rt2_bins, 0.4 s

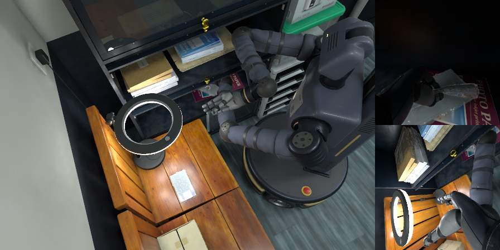R 430 162 740, 63 77 -12, 48 -50 -72, 96, tips 15 -12 123, 21 106 124, 4 106 125, -13 107 122, -28 104 102. L 537 -272 390, -1 -50 -87, -95 27 -14, 0, tips 14 -34 125, 17 -52 126, 6 -44 73, -10 -41 64, -21 -40 58. Camera 263 646 1552, 24 -42 -87, -93 -35 -9

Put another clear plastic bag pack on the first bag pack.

0 128 128 128 128 128 128 0 128 128 128 128 128 128 128 128 128 128 128 128 128 128 128 127 128 122 122 144 127 255 128 128 128 128 128 128 128 128 128 128 128 128 128 128 128
